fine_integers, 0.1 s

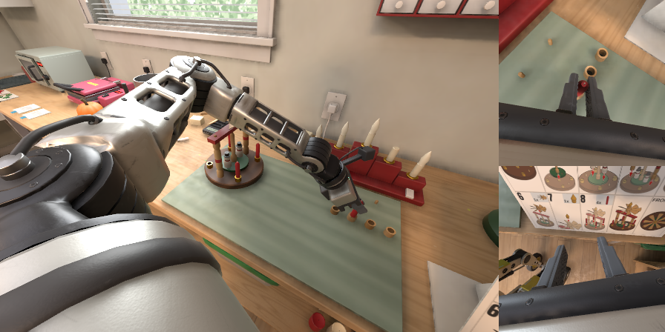R 367 -335 1095, 41 28 -87, 57 -82 0, 44. L 510 106 930, 46 -53 -71, -76 -65 0, 13. Base. Head 49 41. Camera 96 64 1327, 50 57 -65, 75 -66 0
36740,-33474,109481,-27615,-8674,-7410,4376,50988,10592,93042,24025,-11023,9910,1253,0,0,0,8509,7103

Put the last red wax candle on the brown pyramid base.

36715,-33457,109490,-27614,-8674,-7413,4376,50338,11168,96253,24021,-11025,9938,0,-17,0,2,8484,7096
